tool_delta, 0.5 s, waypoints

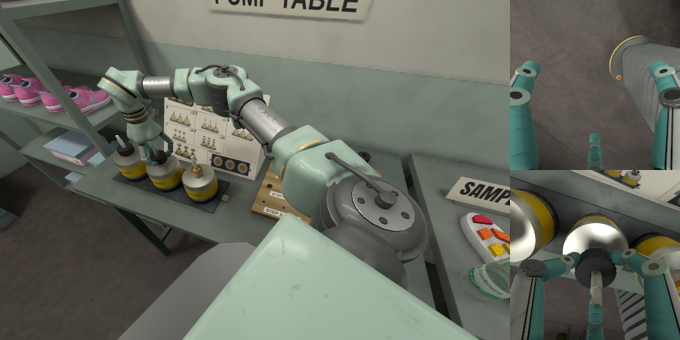R -333 448 465, 0 100 0, 84 0 -54, 43, tips 0 -28 146, 26 14 146, -25 16 146. L -455 375 -197, 0 100 0, 35 0 94, 142, tips 0 82 147, 71 -41 147, -71 -41 147. Base. Head -50 48. Camera 564, 0 74 67, 100 0 0

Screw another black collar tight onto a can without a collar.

R500501500500500640485t500535481i458478470m539476471 L500500500 B500500500
